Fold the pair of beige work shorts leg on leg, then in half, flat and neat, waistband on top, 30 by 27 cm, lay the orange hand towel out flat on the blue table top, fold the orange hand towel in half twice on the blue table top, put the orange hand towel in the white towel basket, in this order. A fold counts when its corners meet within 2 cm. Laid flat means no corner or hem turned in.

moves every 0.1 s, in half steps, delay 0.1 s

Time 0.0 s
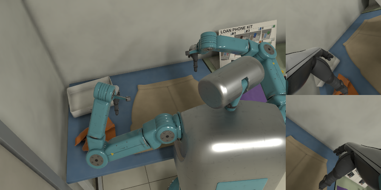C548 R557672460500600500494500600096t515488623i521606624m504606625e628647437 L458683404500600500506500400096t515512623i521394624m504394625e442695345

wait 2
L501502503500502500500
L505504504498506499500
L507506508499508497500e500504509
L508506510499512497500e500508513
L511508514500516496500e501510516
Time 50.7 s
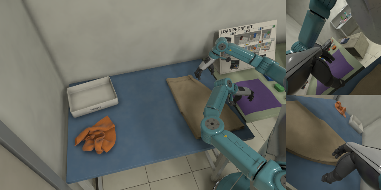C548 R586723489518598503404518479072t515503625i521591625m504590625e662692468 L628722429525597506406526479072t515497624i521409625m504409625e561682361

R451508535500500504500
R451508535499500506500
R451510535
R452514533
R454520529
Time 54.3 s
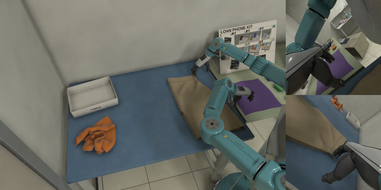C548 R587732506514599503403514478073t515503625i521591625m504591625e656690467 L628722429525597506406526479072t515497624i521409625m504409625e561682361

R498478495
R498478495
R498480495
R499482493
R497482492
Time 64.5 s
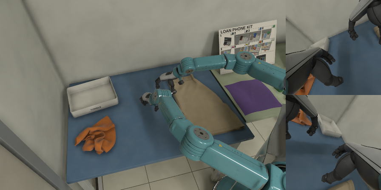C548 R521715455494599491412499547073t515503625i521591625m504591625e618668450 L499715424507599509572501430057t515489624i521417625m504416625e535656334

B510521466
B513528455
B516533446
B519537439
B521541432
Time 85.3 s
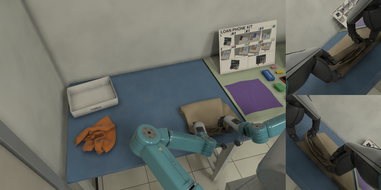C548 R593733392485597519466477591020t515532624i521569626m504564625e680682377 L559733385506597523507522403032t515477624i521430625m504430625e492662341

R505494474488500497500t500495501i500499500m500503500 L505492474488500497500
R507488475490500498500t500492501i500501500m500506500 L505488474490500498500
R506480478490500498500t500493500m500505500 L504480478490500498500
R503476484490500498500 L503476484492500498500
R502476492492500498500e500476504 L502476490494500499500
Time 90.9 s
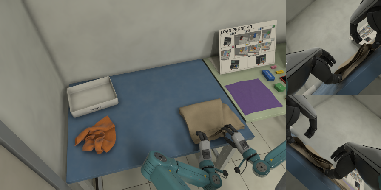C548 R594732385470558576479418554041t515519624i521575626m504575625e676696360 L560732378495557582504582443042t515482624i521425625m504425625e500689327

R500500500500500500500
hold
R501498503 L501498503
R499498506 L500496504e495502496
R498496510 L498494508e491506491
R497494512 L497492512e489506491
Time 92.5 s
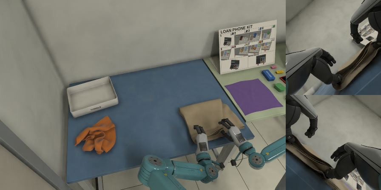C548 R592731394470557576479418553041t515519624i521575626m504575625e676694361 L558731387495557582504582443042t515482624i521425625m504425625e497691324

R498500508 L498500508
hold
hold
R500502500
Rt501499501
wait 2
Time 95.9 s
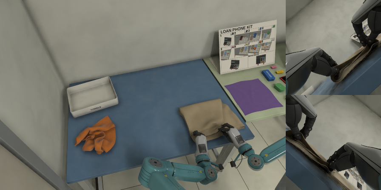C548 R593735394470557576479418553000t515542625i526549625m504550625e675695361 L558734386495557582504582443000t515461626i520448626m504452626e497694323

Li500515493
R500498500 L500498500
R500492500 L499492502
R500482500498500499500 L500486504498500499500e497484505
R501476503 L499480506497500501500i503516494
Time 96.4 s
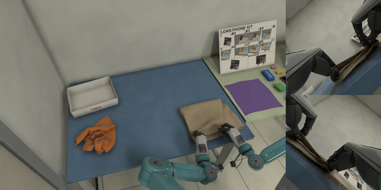C548 R593734394470557576479418553000t515542625i526549625m505550625e676695361 L558733386495558582504582443000t515460625i516447626m504452626e497692323

R501474503496500498500 L499478506497500501500
R500470504 L498474508496500500500
R498468504496500498500 L498472510
R499466506496500498500e506472507 L496470514496500500500
R501464507496500498500e506470507 L496470514496500500500
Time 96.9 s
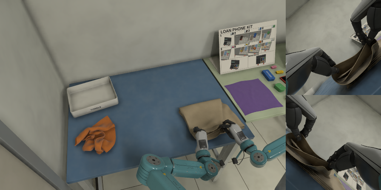C548 R593727394471560574478420556000t515542625i526549625m505550625e678689362 L557727388495560580504580440000t516460625i518448626m504453626e495687324

R500462509495500497500e509470504 L498468514494500499500
R499462513492500498500e509470504 L496466518492500498500
R495462515492500498500e506466505 L495464520492500498500
R495462520491500496500 L494462522492500498500
R494460523491500496500 L495462524489500499500e493460501
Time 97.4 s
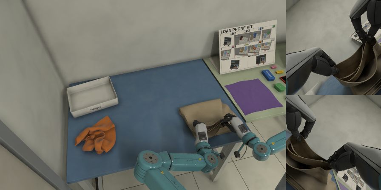C548 R592718397472565571477424560000t515542625i526549625m505550625e680683363 L556719392495565576504576436000t516460625i518448626m504453626e493681324

R494460528491500496500 L495464526489500499500e495460502
R492462532491500496500 L494464528489500499500e496464500
R491464533491500496500 L493466530489500499500e496466500
R493466534490500498500 L493468530489500499500e497466501
R493470534488500497500 L493472530489500499500e500468500
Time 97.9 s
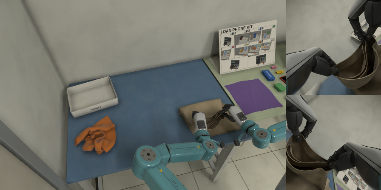C548 R590708405475572565473431567000t515542625i526549625m505550625e680672364 L555709400495572569504569428000t516460625i519447626m504453626e492670325

R493472534489500495500 L492474532487500499500
R491474533487500494500 L492474532487500499500
R491478533487500494500 L493478534487500499500
R490478535488500497500 L493480534487500499500
R493478534488500497500 L494480532487500499500
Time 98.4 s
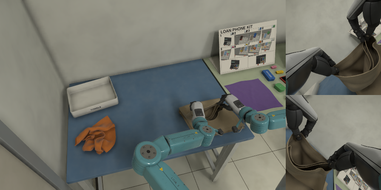C548 R589702413478579557471439574000t515542625i526549625m505550625e679666365 L553704407496579561505561421000t516460625i519447626m504453626e493665325

R493480534488500497500 L492482532487500499500
R491482533491500496500e486474502 L492484532489500499500e511474505
R492486532491500496500 L492488532489500499500
R493488530491500496500 L494488528491500500500
R494490528493500497500 L495490526491500500500
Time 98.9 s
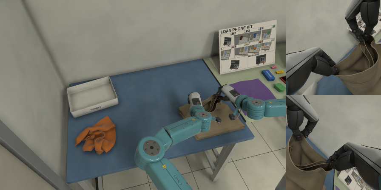C548 R587697422481585549469447579000t515542625i526549625m505550625e676660365 L551700415497585552506552415000t516460625i519447626m504453626e496659326

R495492524493500497500 L494492523494500499500
R497494521495500497500 L495494520494500499500
R497496512 L497496512
R498498504
hold
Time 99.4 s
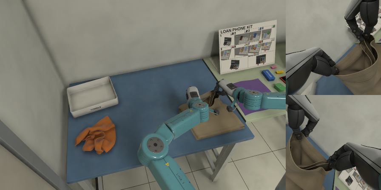C548 R586696427483588544468453582000t515542625i526549625m505550625e672658366 L550698421497588547506547412000t516460625i519447626m504453626e498657328

hold
hold
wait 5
R500504496 L503506495502500501500
R502510490502500501500 L502510490504500500500
R504514486505500503500 L501514487504500500500
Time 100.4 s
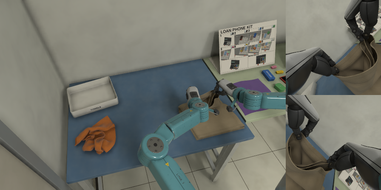C548 R586696427483588544468452582000t515542625i526549625m505550625e673659366 L551699420497588548505548412000t516460625i519447626m504453626e498658328

R505516485507500503500 L501516487506500501500
R504520482507500503500 L503518484506500501500
R504522482507500503500e509512500 L504520482508500502500e491512496
R505522480507500503500 L505520480509500500500e493514497
R506522478507500503500 L505522480509500500500e491520496
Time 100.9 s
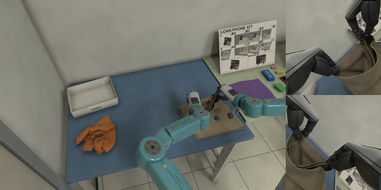C548 R587701423480584550469446579000t515542625i526549625m505550625e676663365 L551703416496585553505553416000t516460625i519447626m504453626e496662327

R506526477507500503500 L505524480509500500500e491524496
R506528477510500502500 L506528478511500501500e493526497
R506528478510500502500 L506528478511500501500
R505528476509500504500 L505526476511500501500
R505530476509500504500 L505528476511500501500
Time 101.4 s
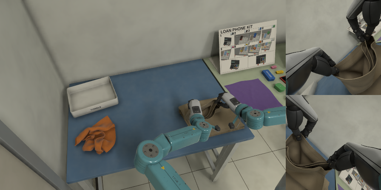C548 R588708417478579557471439574000t515542625i526549625m505550625e678670365 L552710411496579561505561421000t516460625i519447626m504453626e494668326

R505530476509500504500 L506528478510500502500
R506530477509500504500 L505528480510500502500
R506530477509500504500 L506528478509500500500
R506528478510500502500 L504528478509500500500e501522498
R505528480510500502500 L503526479508500502500
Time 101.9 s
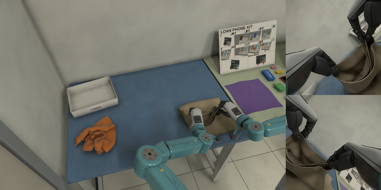C548 R589715411475574563473432568000t515542625i526549625m505550625e679678364 L554717405496574568505568427000t516460625i519447626m504453626e493676325

R505528480507500503500e497522497 L505526480508500502500
R505528480507500503500e496520498 L505526480509500500500
R505524480507500503500 L504524482508500502500
R504524482507500503500 L503522484508500502500
R503522484505500503500 L505520485506500501500
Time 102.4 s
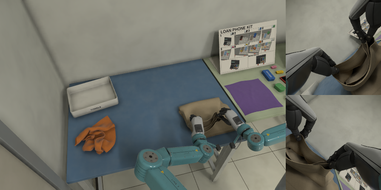C548 R590721406473568568475427564000t515542625i526549625m505550625e679683364 L554722401495569573504573431000t516460625i519447626m504453626e494681325

R502520486505500503500 L504518486506500501500
R503516488505500503500 L503516488504500500500
R502514490 L502514490504500500500
R501508494502500501500
hold
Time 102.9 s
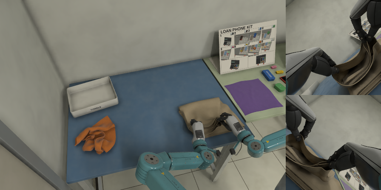C548 R591726403472565571477424560000t515542625i526549625m505550625e679688362 L555727397495565576504576435000t516460625i519447626m504453626e494686324

R500502500
hold
hold
R501504498502500501500 L501504498502500501500
R502508496 L500508496
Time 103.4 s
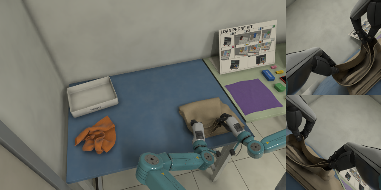C548 R591726402472564571477423560000t515542625i526549625m505550625e679688362 L555727397495564576504577436000t516460625i519447626m504453626e494686324

R501512494504500502500 L502510492503500499500
R502514492 L502512492504500500500
R502516490504500502500 L502514490504500500500e506508501
R502516490505500503500 L502514490506500501500
R502516490506500501500 L502514490
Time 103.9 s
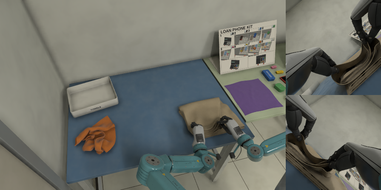C548 R591730400470561573478421557000t515542625i526549625m505550625e678692361 L556730395495561579504579439000t516460625i519447626m504453626e495689324

R503518488504500500500e494512499 L502516490504500500500
R502516490504500502500e494510499 L502514492504500500500
R502516492504500502500e495512497 L502512492504500500500
R502514492504500502500e495512496 L502510492504500500500
R501510494 L501510494
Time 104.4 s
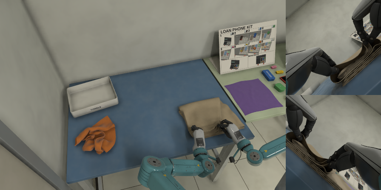C548 R592734398470558576479419554000t515542625i526549625m505550625e677695360 L556733393495558581504581442000t516460625i519447626m504453626e496693323

R502506496502500501500 L501504498502500501500
L500502500
hold
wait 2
R499498502t502518492i494490495m500496497 L499498502t501480492i501513495m500505497
R498494504t501505497i496499499m500504499 L501494503t500493496i502502498m500495499
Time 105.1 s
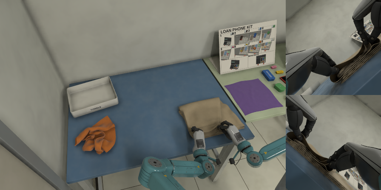C548 R592735397470557576479418553000t515542625i525549625m505550625e677696360 L556734392495557582504582443000t516460625i519447626m504453626e497693323

R497494505t500489500i498513501m500514500 L500494504t499508499i502490499m500484500
R497494505t501484500i500518501m500515500 L500494504t498514499i501484500m500480500
R498494504t502483501i498518500m500513501 L498494504t498516500i501485499m500484500
R498494504t501491500i499509499m500506500 L500494504t499509500i500493500m500493500
R498494504t500497500i499502499m500502500 L500494504t500503500i500499500
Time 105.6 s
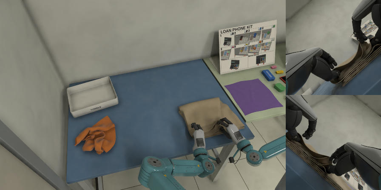C548 R592733398470557576479418553025t515527624i521568626m504567625e677695361 L556733393495557582504582443025t515473624i521432625m504433625e496693323

R498494504i500499500 L500494504
R501496498i500499500 L501496498t500499500
R502498490 L502498492
R504500486 L501500487
R502500486 L502500486
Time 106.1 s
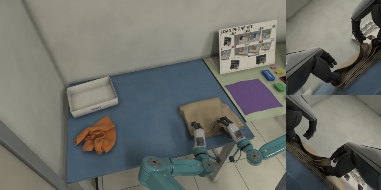C548 R592732398470557576479418553027t515526624i521568625m504568625e677695360 L557732393495557582504582443026t515474624i521432625m504432625e496692323

R502500486 L503500484e501498503
R503500484 L503500484
R506500483e498500499 L506498483
R504500482 L505500480
R505498480 L505500480
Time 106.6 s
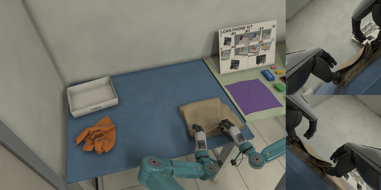C548 R593732393470557576479418553027t515526624i521567625m504568625e678695360 L558731389495557582504582443026t515474624i521432625m504432625e496693323

R506500478 L505500480
R506500478 L506500478
R504500478 L505500476
R505500476 L505500476
R505500474e498504499 L505498474
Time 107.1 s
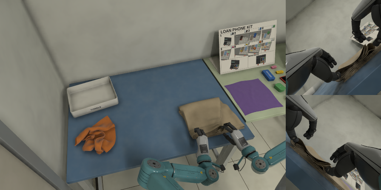C548 R594732388470557576479418553027t515526624i521567625m504568625e678698359 L559731383495557582504582443026t515474624i521432625m504432625e496695322

R506500472 L508498473
R506498472e503514493 L508498473e497522488
R506490477e509518489 L506490478e495518487
R505482485e511512490 L503482484
R503480488 L503480488
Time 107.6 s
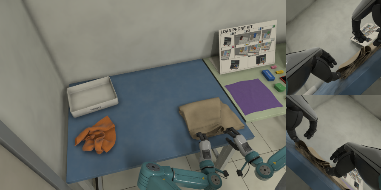C548 R596730381470557576479418553027t515526624i521567625m504568625e680700357 L560730376495557582504582443026t515474624i521432625m504433625e495697320

R502482490 L502482490
R501486494 L501488494
R500492496 L500492496
L501496498
R501498498
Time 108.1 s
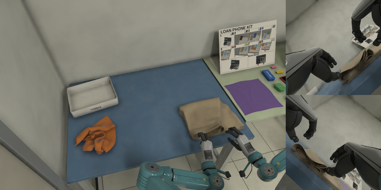C548 R596727379470557576479418553027t515526624i521567625m504568625e680700357 L561726374495557582504582443026t515474624i521432625m504433625e494697320

hold
R500500500
hold
R498498504
R498496508498500499500
R499492513496500498500
